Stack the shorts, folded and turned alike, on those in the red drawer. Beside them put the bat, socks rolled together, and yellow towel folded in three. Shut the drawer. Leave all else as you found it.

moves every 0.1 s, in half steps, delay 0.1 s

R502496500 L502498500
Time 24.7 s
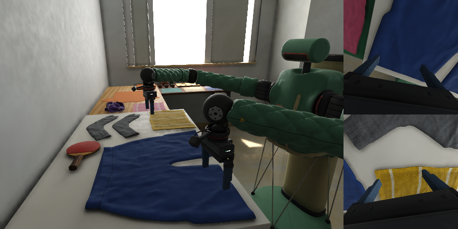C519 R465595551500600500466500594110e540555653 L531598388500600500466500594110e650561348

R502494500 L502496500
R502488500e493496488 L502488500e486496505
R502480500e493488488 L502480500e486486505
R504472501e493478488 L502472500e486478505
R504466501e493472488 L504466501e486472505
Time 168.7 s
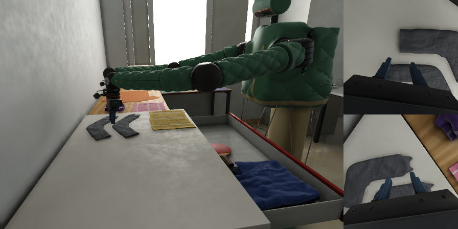C519 R398597583493600502533500594050e508542654 L416596510488599493458501591050e534528453

R497508493502500502500 L453508501499484504500e469512588
R499504496 L469506502499488504500e477510574
R501500496 L486502500e482508556
L498500500e488512543
hold
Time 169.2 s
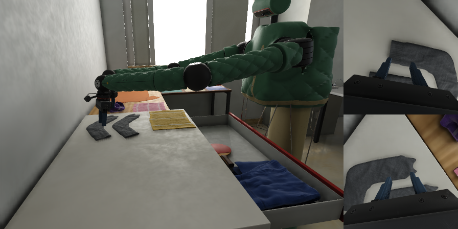C519 R396600582492600503533500594050e507543651 L404600511487599491445500584050e529529466

hold
R502506500 L502504498
R502514502 L500514498
R502526502 L498526500
R502534502 L496534499
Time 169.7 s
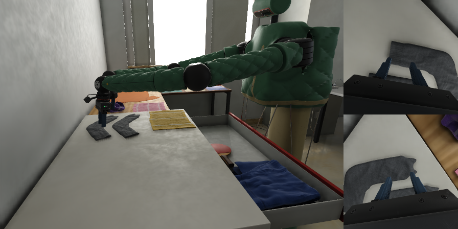C519 R396601582492600503533500594050e508543651 L404601511487599491445500584050e529530467

R501538504 L494538497
R499536504 L497536495
R502528502 L499528496
R504518503 L499520496
R504506503 L500508498
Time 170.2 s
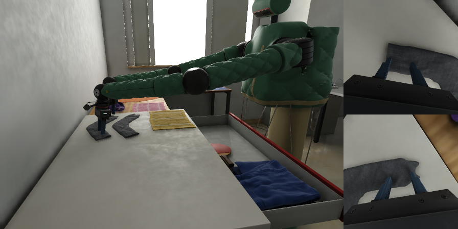C519 R395611583492600503533500594050e509548649 L402611510487599491445500584050e528535471

R502500500
hold
hold
hold
R502498500 L504498501
R502502500 L504500501
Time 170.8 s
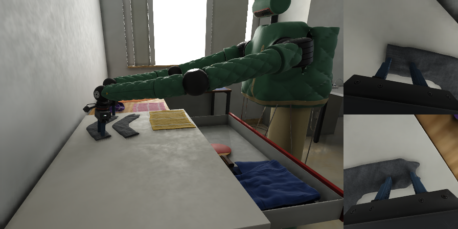C519 R395613583492600503533500594050e509549649 L401613510487599491445500584050e528536472

R504502501 L502502498
R504502501 L502502498
R502502500 L502502498
R502502498 L502502498
R502502498 L502502498
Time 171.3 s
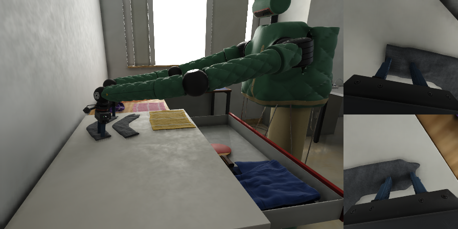C519 R395615583492600503533500594050e509549648 L401614510487599491445500584050e528537473

R502502498 L504502499
R502502498 L504502499
R502502498 L502502498
L502504498
R502504500
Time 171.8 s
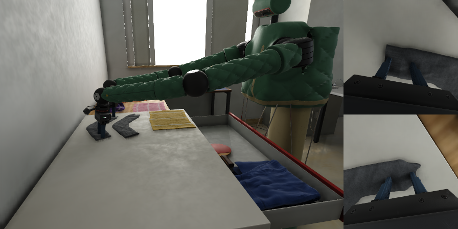C519 R395616583492600503533500594050e509550648 L401615510487599491445500584050e528538474

hold
hold
R502502498500500500493 L502504500500500500492
R503502496 L500504502
R501504494500500500490 L499502504500500500490
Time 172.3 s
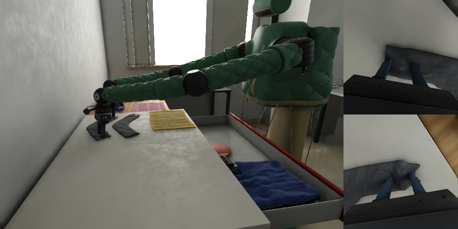C519 R395616583492600503533500594043e509550647 L401615510487599491445500584050e528538474

R501504492 L501502504500500500494
R501502492500500500495 L501502504500500502490
R501502492 L501502504
R501502492500500500493 L499502506500500500494
R501502492 L499502506
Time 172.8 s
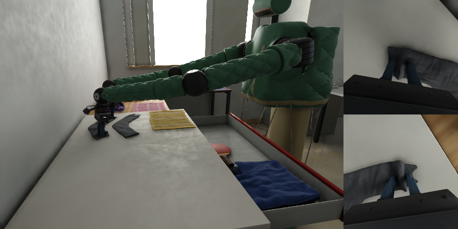C519 R394616582492600502533500594024e509550645 L400615511487599491445500584025e527538476

R501502494502500500494 L501502506502500500493
R503502494 L501502504
R503502494500500500494 L501502504500500500494
R501502494 L501502506
R501502494500500500496 L501502506500500500496
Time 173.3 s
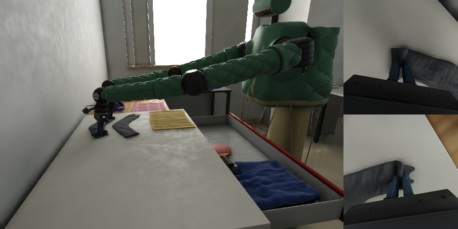C519 R394616580492600503533500594012e508549643 L399615512487599491445500584012e527538479

R501502492 L501502506
R503502492500500500495 L501502504500500500495
R503504492 L501502506
R503504494 L501502504
R503502496
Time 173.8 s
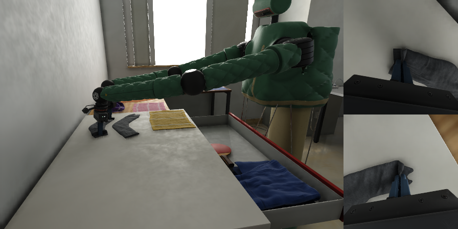C519 R393616579492600503533500594003e508549641 L398615514487599491445501584004e526538481

L504502501
hold
hold
R506498501 L506498501
R508492501 L508492501
R510484501 L510482501502500500500
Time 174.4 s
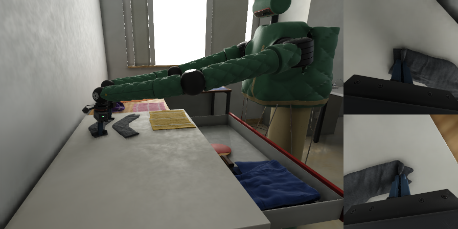C519 R393615578492600503533500594003e508549641 L398615514487599491445501584004e526538481

R512474500 L512474502
R516466500 L516466502502500500500
R520462501500502500500 L520462501
R522464503 L522462501502498498500
R522468501500500498500 L524468501503500496500
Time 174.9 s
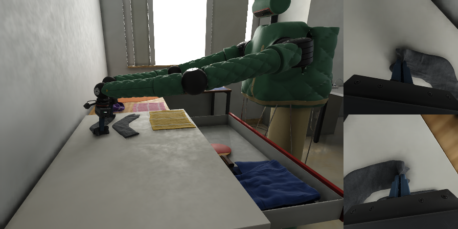C519 R397609579492600503534500594003e508548647 L401608515487599492445500584004e527535474

R526472504 L526474502505500497500
R530474502498500498500 L530474504
R534478503 L534476503503500496500
R536478503498500498500 L536478505503500496500e498500502
R536480505499500496500 L536482505503500496500
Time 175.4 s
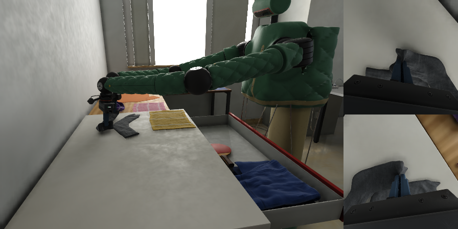C519 R404603580493600502534500594003e510548655 L409602516490599494445499584004e530534466

R536482505e500498502 L536482505503500496500
R536486505 L538486505503500494500
R538488503500500498500 L538490503505500495500
R538498503499500496500 L538498505
R538506503499500496500 L538506503503500496500
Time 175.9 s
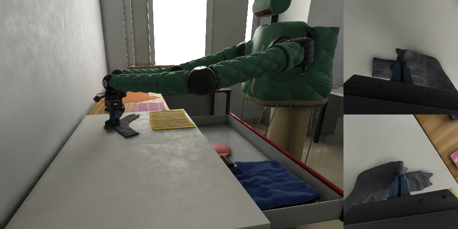C519 R413599581496600501534500594003e512549663 L418599517494600497445499584004e533533458

R534516505 L534516505503500496500
R530520504500500498500 L530520504503500496500
R528522504 L528524502503500496500e499516508
R528524502498500498500 L528524504503500496500e499518510
R528526504 L528522504
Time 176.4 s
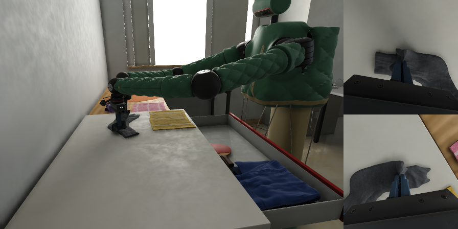C519 R421605582498600501534500594003e515553669 L426605518497600499445499584004e536536453

R528522504500500498500 L528522504502500498500
R530522504500500498500 L528522504502500498500
R528522502 L528524502
R524520501e503510494 L524518503
R520516501500500498500 L522516501502500498500
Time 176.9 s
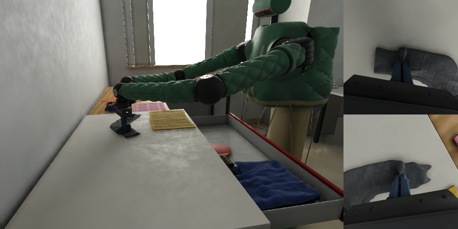C519 R427612583499600500534500594003e518558673 L432612519499600500445499583004e538540449

R516510502 L516512502
R512508502 L512510502
R506502501 L506502501
hold
hold
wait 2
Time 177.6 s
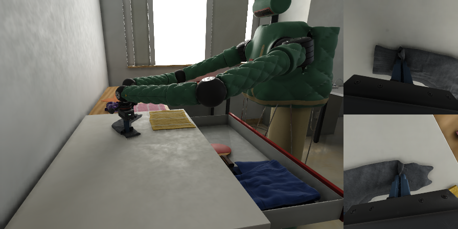C519 R430615584500600500534500594003e519559675 L435615520499600501445499584004e540542448

R502498498 L503498496
R503498496
hold
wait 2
R502488500 L502490500
R502478500 L502482498
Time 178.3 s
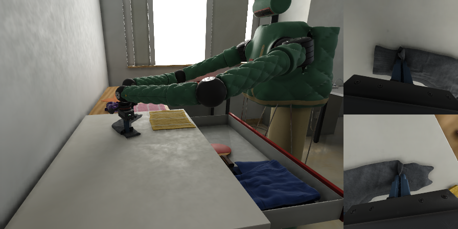C519 R430615583500600500534500594003e519559675 L435615519499600501445499584004e540542448

R502468500 L502472498
R502460500 L502464498
R502454500 L502458500
R502454500 L504458501e488482512
R504456501 L504458501e488482512
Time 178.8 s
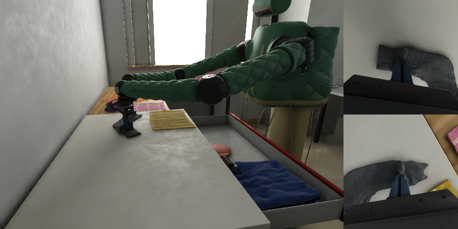C519 R430606584500600500534500594003e518557676 L435607519499600501445499584004e540539447

R506458501 L504458499
R506466499 L508466499
R508476499 L508474499
R506486499 L504486501
hold
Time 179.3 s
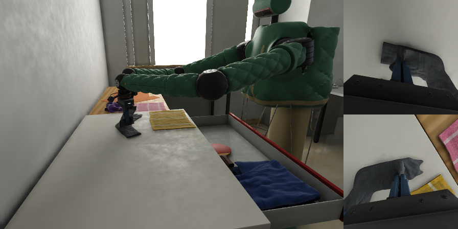C519 R431598584500600500534500594003e517554677 L436599519499600501445499584004e540534445

L502496500
hold
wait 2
R506502501 L504502501
R508510501 L506508501
R510518501 L510516501498498500500
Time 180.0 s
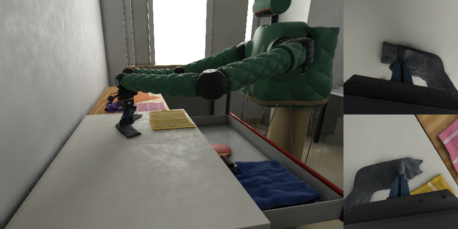C519 R431598584500600500534500594003e517554677 L436599519499600501445499584004e540534445

R512524500 L512520502
R512528500e501512490 L512524504
R512530502 L510526501500500500500
R508526501 L508526501
R508528501 L508528501
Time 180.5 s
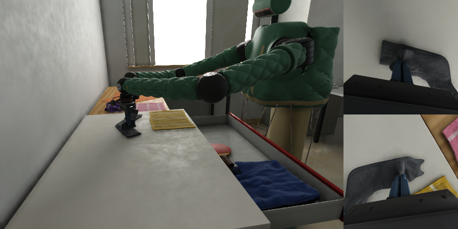C519 R434605584500600500534500594003e519556678 L438605520500600500444500583004e540537445

R508528499 L508528499
R508528501 L508526499
R506522499 L506522501
R504514499 L504516501e491510521
R502504498 L502506498
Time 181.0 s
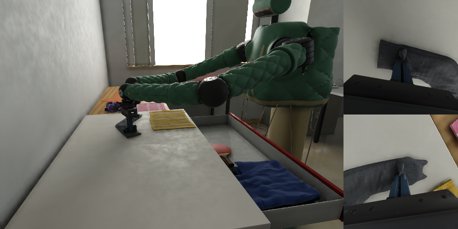C519 R435613585500600500534500594003e521560679 L439613520500600500444500583004e541542445

L502498498
hold
hold
R503496505500500500510 L505496497500500500510
R505496509500500500518 L507496493500500500517
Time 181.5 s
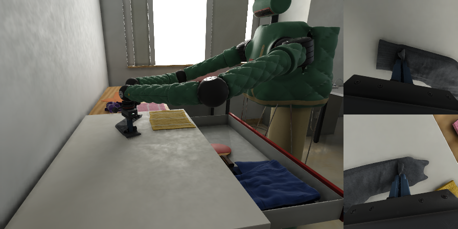C519 R435614584500600500534500594003e521560678 L440614520500600500445500583004e541541445

R506496511 L509496491
R507496509500500500511 L509496491500500500511
R505496507 L508496489
R505496507500500500510 L508496489500500500510
R507496509 L507496491
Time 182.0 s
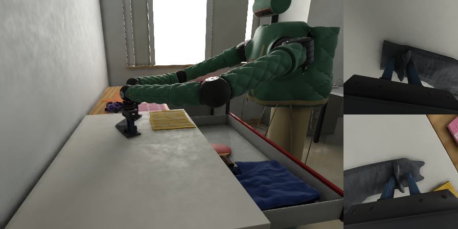C519 R436614587500600500534500594040e522560681 L441614518500600500445500583041e542541443

R507496509500500500511 L507496491500500500510
R505496509 L507496491
R505494509 L507494491
R505488509 L507488493
R505480507 L505478495
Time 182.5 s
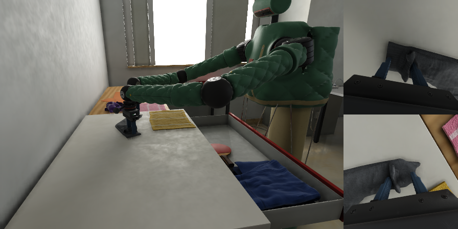C519 R437613590500600500534500594052e523560683 L442613516500600500445500583052e544541441

R505470505 L503466492
R505464507 L504456486
R505462507 L507448477
R505460507 L511442467e504478486
R505464507 L514444460e507474481
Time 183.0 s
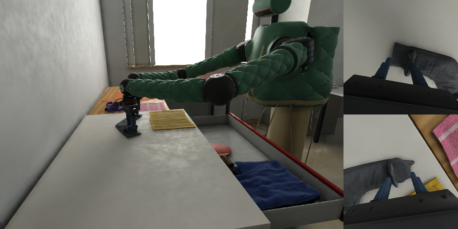C519 R438606592500600500534500594052e523558686 L443603512500600500444500583052e545538437

R505468507e491486495 L519450452
R505476505 L524458449
R503478505 L524462445
R504484503 L526470443
R502486500 L526476445
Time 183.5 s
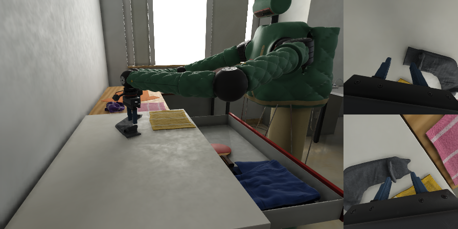C519 R438599593500600500534500594052e522555688 L448592499500600500444500583052e552531426

R502490500 L526482447
R502492500 L520488456
L517492466
L513494478e500496498
L507496491e495498505
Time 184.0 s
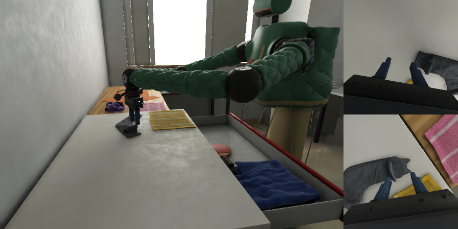C519 R438598593500600500534500594052e522554688 L454589487500600500445500583052e560530417

hold
hold
hold
R502496500500500500497 L499496508500500500497
R502496498500500500492 L495498518500500500492
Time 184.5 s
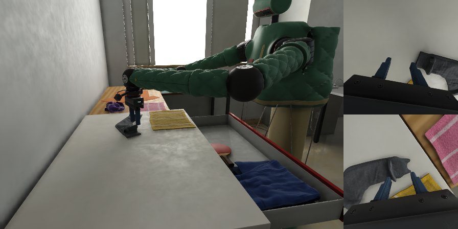C519 R438598593500600500534500594052e522554688 L454589486500600500445500583052e560529416

L491500531
R500500498500500502484 L488504541500500500492
R499502496 L483508550
R499504492500500500491 L480512556500500500491
R497504490 L479516560
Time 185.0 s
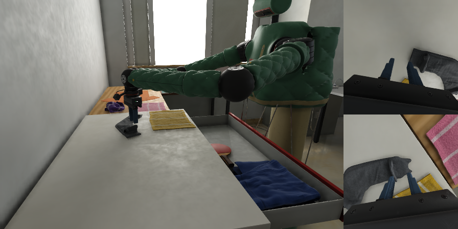C519 R438599592499600500534500594026e522554688 L450591496500600500445500583027e555530422

R497506490500500500491 L480520558500500500490e457512557
R497508490 L480524556
R498510488 L480524554500500502500
R496512485 L480530554
R496514483 L481532548
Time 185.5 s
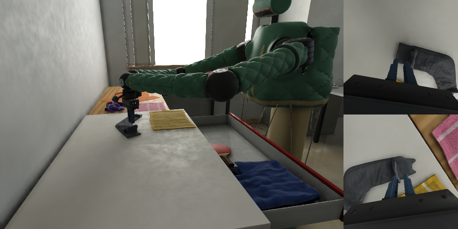C519 R437602589500600500534500594017e521555684 L444598511500600500444500583016e547533434

R496514483 L484532540
R496514485 L489528531
R500510488 L493522521
R501506492 L496514514
R501500496 L497504506
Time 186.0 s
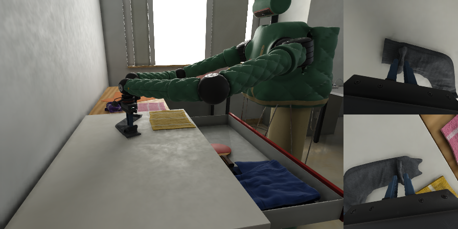C519 R435606586500600500534500594017e520557680 L440606520500600500445500583016e541538443

L500498500
R502496498
hold
R502498498
R502502498 L502502500
R502508500 L502508500
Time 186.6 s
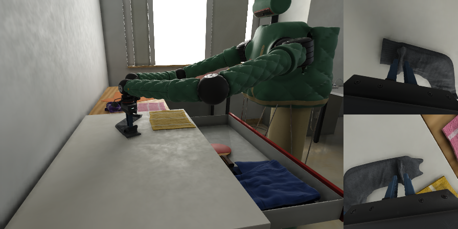C519 R435606585500600500534500594017e520557680 L440606520500600500445500583016e541538444

R502514500 L504514499
R502518498 L504516499
R502518498 L502520498e493514519
R502518498 L502520498e491512521
R502514498 L502516498
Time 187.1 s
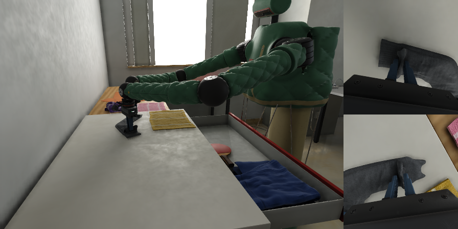C519 R435611585500600500534500594017e521559679 L440611520500600500445500583016e541540445

R502510498 L504512501
hold
R502498500
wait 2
L502498498
R502500498
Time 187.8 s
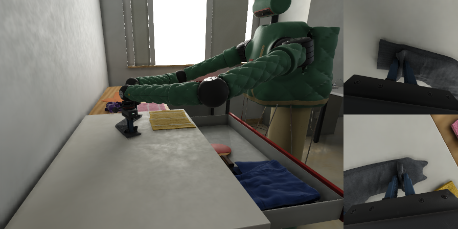C519 R435614585500600500534500594017e521561679 L440614520500600500445500583016e541541445

L502500498
R502502500 L502500500
R502500500500500500497 L502500500
R502500500 L502500500
R502500498 L502500498
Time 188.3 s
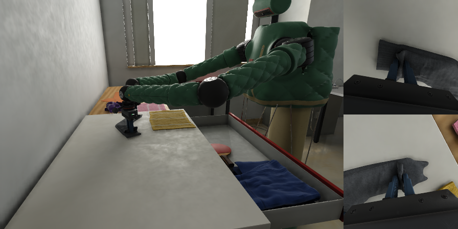C519 R435615585500600500534500594014e521561679 L440615520500600500445500583016e541542445

R502502500 L502500498
hold
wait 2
R502500500500500500508 L502498500500500500505
R504500503 L502498498
R505500505500500500513 L505498495500500500511
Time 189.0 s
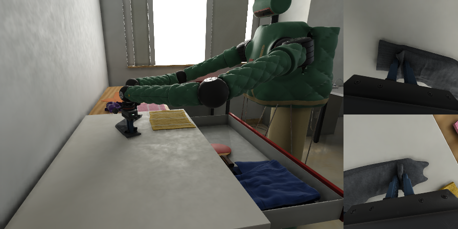C519 R435615585500600500533500594014e521561679 L440615520500600500445500583016e541542445

R505500505 L507498493
R505500505500500500505 L507498493500500500506
R505500505 L505498493
R503500505502500500506 L505498493500500500505
R505500505 L507500495
